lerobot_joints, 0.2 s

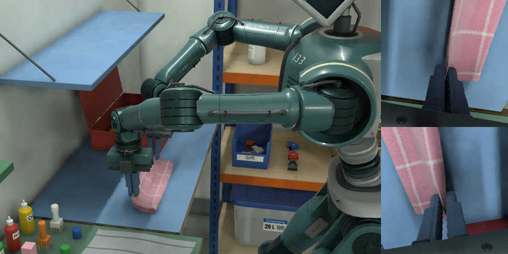R joints 94 19 -121 79 -80 62 -34, 520 -105 46, 2 0 -100, 100 1 2, 7. L joints 94 19 -119 75 -76 66 -39, 521 114 52, -5 0 -100, -100 0 5, 3. Torso joints 381. Base. Camera 151 1265 799, 17 -89 -42, -98 -19 0
{"right_j1.pos": 94.5, "right_j2.pos": 19.2, "right_j3.pos": -120.8, "right_j4.pos": 78.7, "right_j5.pos": -80.3, "right_j6.pos": 61.7, "right_j7.pos": -34.4, "right_grip.pos": 7, "left_j1.pos": 93.5, "left_j2.pos": 19.4, "left_j3.pos": -118.8, "left_j4.pos": 74.6, "left_j5.pos": -76.0, "left_j6.pos": 66.4, "left_j7.pos": -39.0, "left_grip.pos": 3, "t1.pos": 381.5, "forward.pos": 0.0, "left.pos": 0.0, "turn_left.pos": 0.0}

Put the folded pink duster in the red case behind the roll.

{"right_j1.pos": 95.0, "right_j2.pos": 19.6, "right_j3.pos": -120.8, "right_j4.pos": 79.5, "right_j5.pos": -80.7, "right_j6.pos": 61.5, "right_j7.pos": -33.9, "right_grip.pos": 5, "left_j1.pos": 94.0, "left_j2.pos": 19.9, "left_j3.pos": -118.8, "left_j4.pos": 75.8, "left_j5.pos": -76.4, "left_j6.pos": 65.9, "left_j7.pos": -38.4, "left_grip.pos": 4, "t1.pos": 381.5, "forward.pos": 0.0, "left.pos": 0.1, "turn_left.pos": 0.0}
